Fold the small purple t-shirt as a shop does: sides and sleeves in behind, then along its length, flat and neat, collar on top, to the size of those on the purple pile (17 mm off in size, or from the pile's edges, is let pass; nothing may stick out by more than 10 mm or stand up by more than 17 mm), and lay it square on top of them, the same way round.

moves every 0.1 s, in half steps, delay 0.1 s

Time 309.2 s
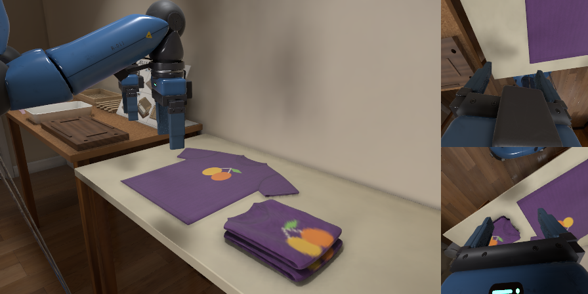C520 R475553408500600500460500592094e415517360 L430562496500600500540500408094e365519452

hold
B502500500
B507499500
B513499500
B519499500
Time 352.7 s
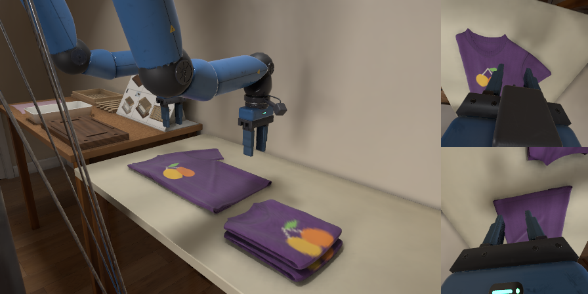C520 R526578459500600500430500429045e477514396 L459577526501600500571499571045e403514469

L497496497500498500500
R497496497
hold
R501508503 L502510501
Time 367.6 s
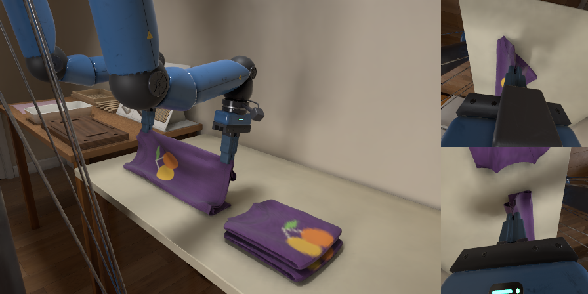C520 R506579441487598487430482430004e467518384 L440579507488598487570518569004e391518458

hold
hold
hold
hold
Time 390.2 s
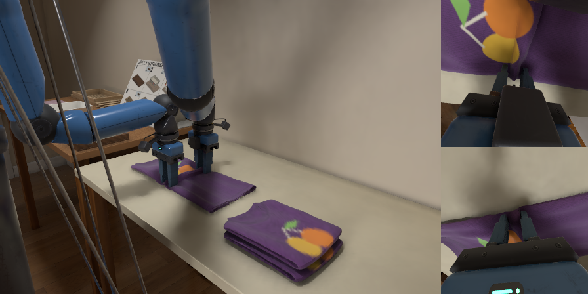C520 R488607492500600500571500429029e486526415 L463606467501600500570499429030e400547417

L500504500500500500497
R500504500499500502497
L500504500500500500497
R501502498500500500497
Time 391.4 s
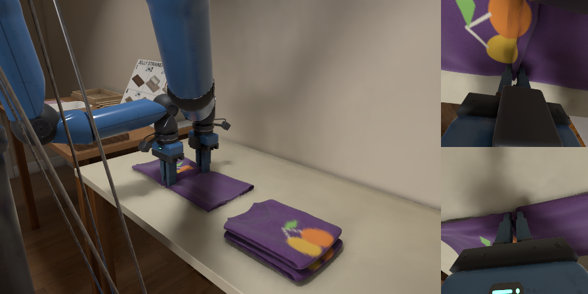C520 R488607491500600500571500429014e486526415 L463606467501600500570499429015e400547417

L500504500500500500497
R500502500500500500497
L498504499499500502497
hold
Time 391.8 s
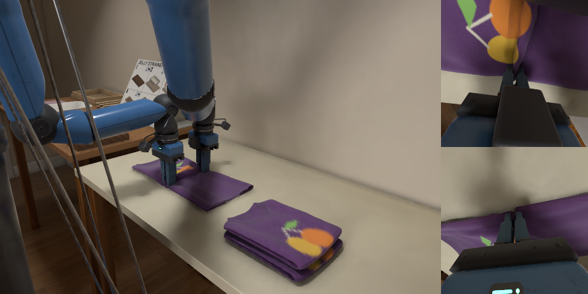C520 R488607491500600501571501429010e486526414 L463606467501600500570499429011e400547417

hold
hold
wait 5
R503502499498500499496 L500502500500500500497
R503500499
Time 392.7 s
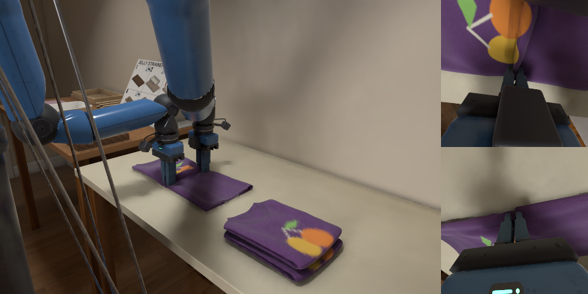C520 R488606491500600501571501429010e486526414 L463606467500600500570500429009e400547418

R500500500 L498502499500500500497
R500500500 L499500497
R502494501 L499494497
R502486501 L499488497500500500497
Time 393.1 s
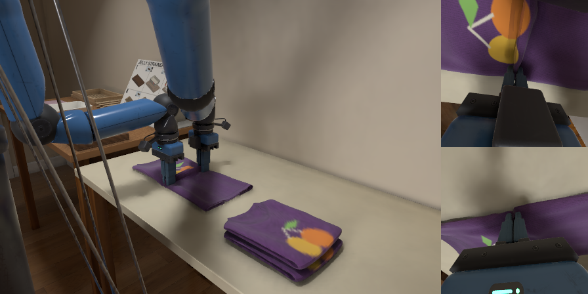C520 R488606491500600500571500429007e486526415 L463606467501600500570500429008e400547417

R502482501500500500497 L498482499
R500478500 L498478499
R500476500 L498476499
R500476500 L500476500
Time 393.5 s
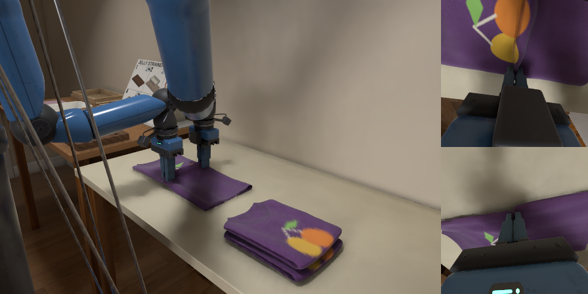C520 R488602492500600500571500429006e486526414 L463602466501600500570500429007e400547417

R500474500 L500474500
R499470502 L500470500
R500468500 L500468500
R500466500 L500468500
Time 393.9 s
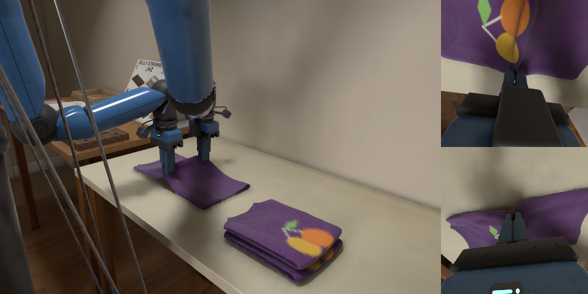C520 R488597492500600500571500429006e486527412 L463596466501600500570500429007e400547417

R500466500 L500466500
R500466500 L500466500
R501480498 L500478500
R501494498500500500500
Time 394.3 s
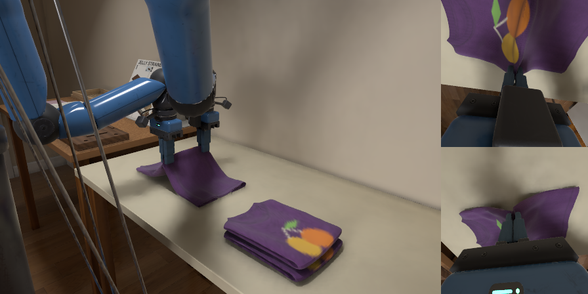C520 R488588492500600500571500429006e486528412 L463588467501600500570500429007e401547418

hold
L501500498
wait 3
R500498500 L500498500
R500488500e500490500 L500490500e500490500
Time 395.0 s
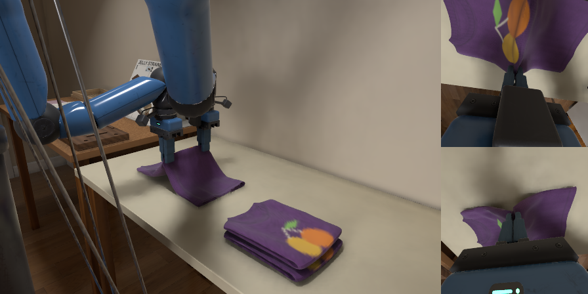C520 R488588492500600500571500429006e486528412 L463588466500600500570500429007e401547418

R500476500e500476500 L500476500e500476500
R498464499e500464500 L500464500e500464500
R498454499e500460500 L498454499e502460501
R500450500e500460500 L498450499e502460501
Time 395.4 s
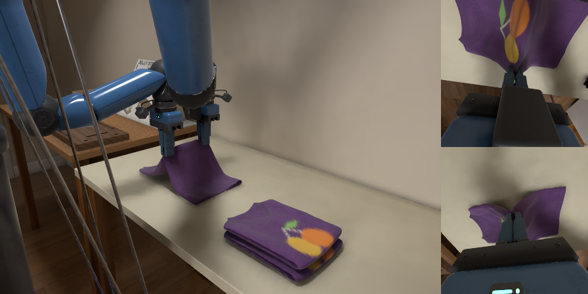C520 R488582492500600500571500429006e486523412 L463582467500600500570500429007e401542418

R501456498e500462500 L500456500e502460501
R500460500e500460500 L500460500e500460500
R500460500e500460500 L501458498e500460500
R500458500e500460500 L501458498e500460500
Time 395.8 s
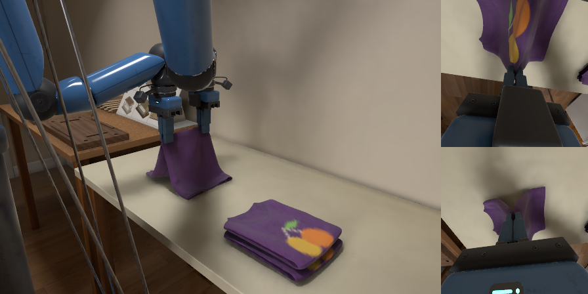C520 R488573492500600500571500429006e486514412 L463573467500600500570500429007e401533418

R500460500e500460500 L500462500e500460500
R500460500e500460500 L500460500e500460500
R500460500e500460500 L500460500e500460500
R500460500e500462500 L500460500e500460500
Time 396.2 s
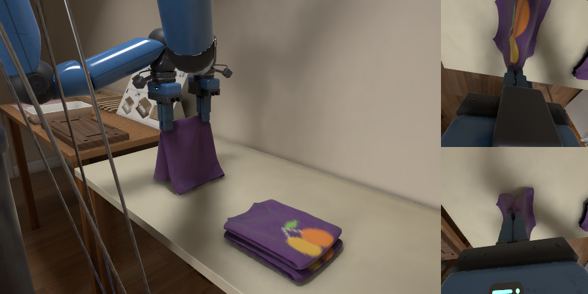C520 R488563492500600500571500429006e486505412 L463563466501600500570500429007e402524418

R500462500e500462500 L498462499e500460500
R500468500e501462498 L500468500e498460499
R499478497e500464500 L500478500e498464499
R499490497
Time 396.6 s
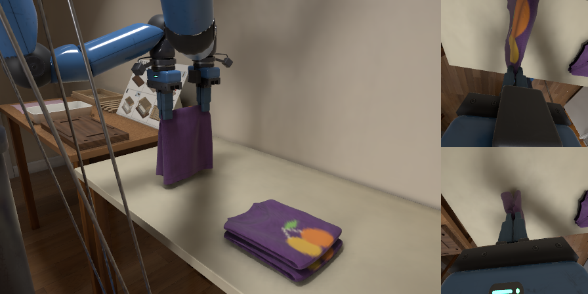C520 R488556492500600500571500429006e486497412 L463556467501600500570500429007e401515418

R500498500
hold
hold
hold
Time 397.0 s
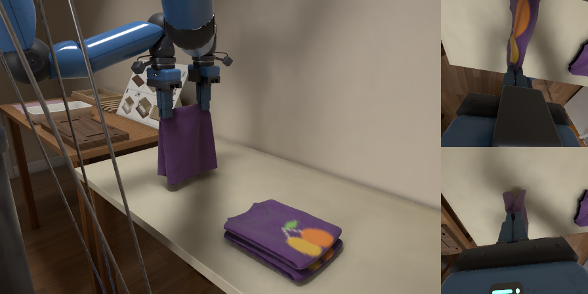C520 R488555492500600500571500429006e486494412 L463555467500600500570500429007e401513418

hold
hold
hold
hold
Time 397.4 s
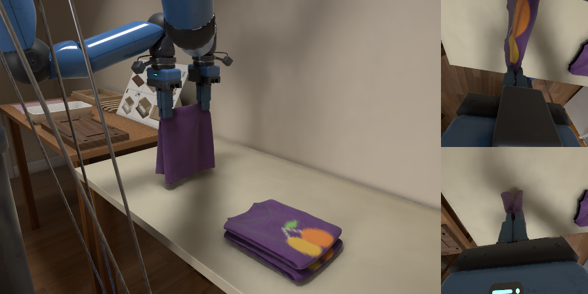C520 R488555492500600500571500429006e486494412 L463555467501600500570500429007e401513418

hold
hold
hold
hold
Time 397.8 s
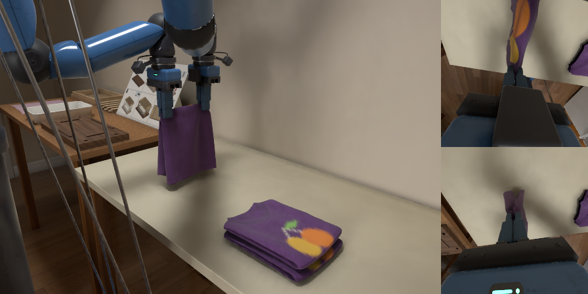C520 R488555492500600500571500429006e486494412 L463555467501600500570500429007e401513418

hold
hold
hold
hold
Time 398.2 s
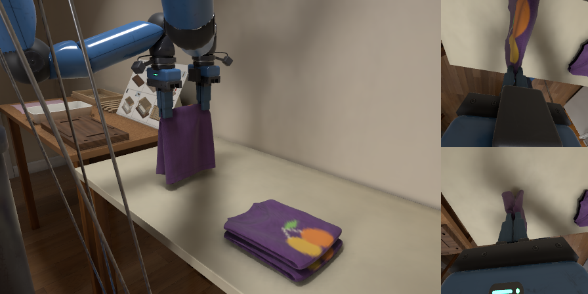C520 R488555492500600500571500429006e486494412 L463555467501600500570500429007e401513418

hold
hold
hold
hold
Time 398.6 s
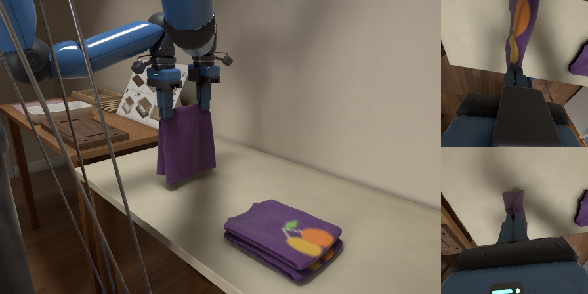C520 R488555492500600500571500429006e486494412 L463555467500600500570500429007e401513418

hold
hold
hold
hold
